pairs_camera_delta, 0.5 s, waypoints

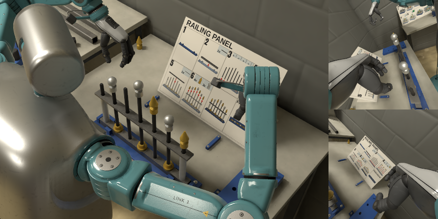R 196 -5 1060, -16 63 76, 43 -65 63, 27, tips 16 18 106, 16 76 108, 6 44 74. L -150 -152 1301, -5 82 57, -94 -22 24, 33, tips 15 -23 124, 23 -71 126, 7 -71 125. Base. Camera 1117, 0 -69 -73

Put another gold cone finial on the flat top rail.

R: position x=+0 y=+0 z=+0 grip=+1 thumb thumb_x=+0 thumb_y=+0 thumb_z=+0 index index_x=+0 index_y=+0 index_z=+0 middle middle_x=+0 middle_y=+0 middle_z=+0 | L: position x=+21 y=-78 z=+179 rotation rx=+13.0 ry=-10.7 rz=-13.8 grip=-1 thumb thumb_x=+1 thumb_y=+1 thumb_z=+0 index index_x=+0 index_y=+0 index_z=+0 middle middle_x=+0 middle_y=+0 middle_z=+0 | base forward=+0 left=+0 turn_left=+0.0
